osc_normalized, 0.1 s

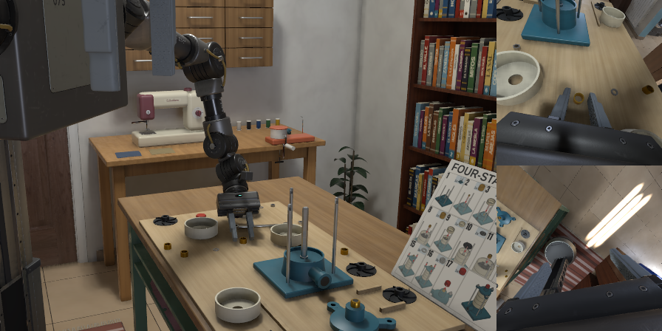R 425 -434 537, 0 0 -100, 0 -100 0, 110. L 316 429 31, 31 -70 -64, -91 -41 0, 33. Base. Camera 622 -880 579, -21 94 -26, 98 22 0

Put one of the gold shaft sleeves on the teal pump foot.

[0.000, 0.000, 0.000, 0.000, 0.000, 0.000, -1.00, 0.000, 0.000, 0.000, 0.000, 0.000, 0.000, 0.71, 0.000, 0.000, 0.000]
